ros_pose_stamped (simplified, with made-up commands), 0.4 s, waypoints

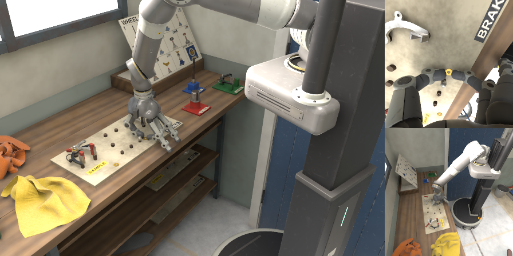R 479 307 15, 0 0 -100, -84 -55 0, 10, tips 0 -18 157, 30 114 165, 0 16 160, -30 107 171. Base. Camera -490 849 768, 66 -52 -54, -61 -80 2
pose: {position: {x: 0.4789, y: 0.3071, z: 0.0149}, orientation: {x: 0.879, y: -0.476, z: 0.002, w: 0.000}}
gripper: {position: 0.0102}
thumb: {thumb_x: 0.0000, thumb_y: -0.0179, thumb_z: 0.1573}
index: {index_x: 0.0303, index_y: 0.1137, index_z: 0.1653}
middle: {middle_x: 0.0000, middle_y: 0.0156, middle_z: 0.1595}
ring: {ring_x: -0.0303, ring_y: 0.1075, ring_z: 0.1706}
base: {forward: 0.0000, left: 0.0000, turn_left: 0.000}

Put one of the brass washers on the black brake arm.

pose: {position: {x: 0.4788, y: 0.3058, z: 0.0258}, orientation: {x: 0.880, y: -0.476, z: 0.002, w: 0.001}}
gripper: {position: 0.0000}
thumb: {thumb_x: 0.0000, thumb_y: -0.0148, thumb_z: 0.1556}
index: {index_x: 0.0303, index_y: 0.1005, index_z: 0.1735}
middle: {middle_x: 0.0000, middle_y: 0.0097, middle_z: 0.1568}
ring: {ring_x: -0.0303, ring_y: 0.1085, ring_z: 0.1696}
